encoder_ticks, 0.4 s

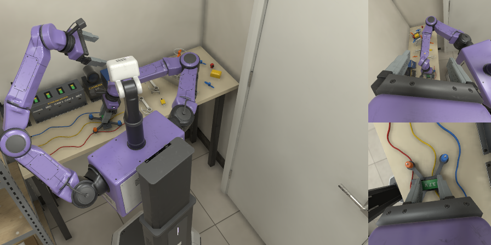R joints 111 57 75 128 80 71 -18, 423 -91 43, 17 39 -90, 92 -39 0, 39. L joints 146 24 98 74 130 93 -74, 304 -61 512, -6 -78 -63, -86 36 -37, 94. Torso joints 627. Base. Camera -637 470 1318, 46 -48 -75, -71 -71 2
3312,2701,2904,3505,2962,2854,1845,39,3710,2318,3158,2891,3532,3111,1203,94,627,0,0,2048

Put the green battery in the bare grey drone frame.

3316,2698,2904,3506,2964,2859,1847,54,3710,2317,3158,2889,3532,3113,1201,94,627,0,0,2048
